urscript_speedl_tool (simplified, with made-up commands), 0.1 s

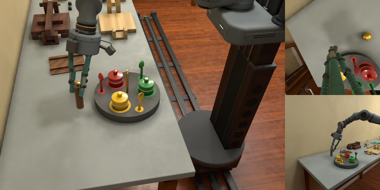R -196 656 726, -17 93 -32, -56 18 81, 28. Base. Camera 1647, 2 68 73, 100 -3 0

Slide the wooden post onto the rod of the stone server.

speedl(in_tool([-0.115, -0.068, -0.198, 0.21, -0.11, -0.47]), a=5)
rq_move(252)
set_base([0.000, 0.000, 0.00])
